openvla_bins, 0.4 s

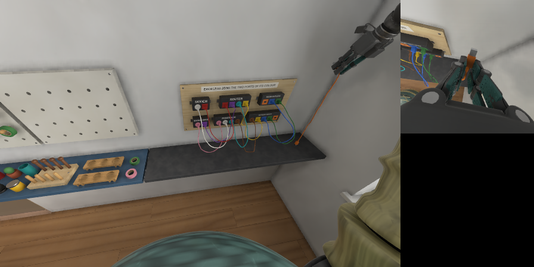R 650 -305 620, -3 33 94, 100 -4 4, 14. Base. Camera 1402, 0 -76 -65

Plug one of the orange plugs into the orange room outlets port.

122 149 138 126 127 127 0 128 128 128
